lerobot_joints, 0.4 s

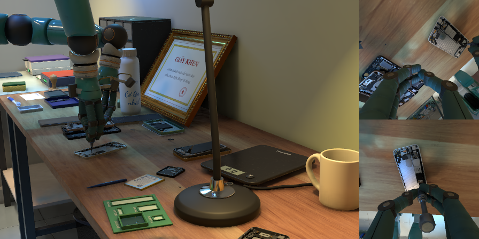R joints 143 43 -130 102 119 -46 148, 498 -86 56, 1 0 -100, 13 -99 0, 3, tips 0 -9 145, 12 9 146, -12 13 145. L joints 107 35 -73 60 -77 93 -90, 562 49 56, -29 -12 -95, -70 -65 29, 0, tips 0 6 145, 12 -4 146, -12 -3 146. Torso joints 381. Base. Camera 172 -1256 391, 43 87 -25, 90 -45 -2
{"right_j1.pos": 143.3, "right_j2.pos": 43.1, "right_j3.pos": -129.6, "right_j4.pos": 101.7, "right_j5.pos": 118.5, "right_j6.pos": -46.4, "right_j7.pos": 147.8, "right_grip.pos": 2, "right_thumb_x.pos": 0.0, "right_thumb_y.pos": -9.5, "right_thumb_z.pos": 145.0, "right_index_x.pos": 11.5, "right_index_y.pos": 8.6, "right_index_z.pos": 146.0, "right_middle_x.pos": -11.5, "right_middle_y.pos": 12.8, "right_middle_z.pos": 145.4, "left_j1.pos": 106.8, "left_j2.pos": 35.1, "left_j3.pos": -73.1, "left_j4.pos": 59.7, "left_j5.pos": -77.2, "left_j6.pos": 92.7, "left_j7.pos": -90.4, "left_grip.pos": 0, "left_thumb_x.pos": 0.0, "left_thumb_y.pos": 5.7, "left_thumb_z.pos": 145.1, "left_index_x.pos": 11.5, "left_index_y.pos": -3.9, "left_index_z.pos": 146.2, "left_middle_x.pos": -11.5, "left_middle_y.pos": -3.2, "left_middle_z.pos": 146.3, "t1.pos": 381.1, "forward.pos": 0.0, "left.pos": 0.0, "turn_left.pos": 0.0}

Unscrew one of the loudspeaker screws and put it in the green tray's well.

{"right_j1.pos": 143.6, "right_j2.pos": 43.4, "right_j3.pos": -129.5, "right_j4.pos": 101.9, "right_j5.pos": 118.6, "right_j6.pos": -46.7, "right_j7.pos": 147.7, "right_grip.pos": 0, "right_thumb_x.pos": 0.0, "right_thumb_y.pos": 4.5, "right_thumb_z.pos": 138.0, "right_index_x.pos": 11.5, "right_index_y.pos": 3.6, "right_index_z.pos": 144.0, "right_middle_x.pos": -11.5, "right_middle_y.pos": -4.2, "right_middle_z.pos": 137.4, "left_j1.pos": 106.8, "left_j2.pos": 35.1, "left_j3.pos": -73.1, "left_j4.pos": 59.7, "left_j5.pos": -77.2, "left_j6.pos": 92.7, "left_j7.pos": -90.4, "left_grip.pos": 0, "left_thumb_x.pos": 0.0, "left_thumb_y.pos": 3.9, "left_thumb_z.pos": 144.4, "left_index_x.pos": 11.5, "left_index_y.pos": -2.4, "left_index_z.pos": 145.4, "left_middle_x.pos": -11.5, "left_middle_y.pos": -1.6, "left_middle_z.pos": 145.9, "t1.pos": 381.1, "forward.pos": 0.2, "left.pos": 0.0, "turn_left.pos": 0.0}
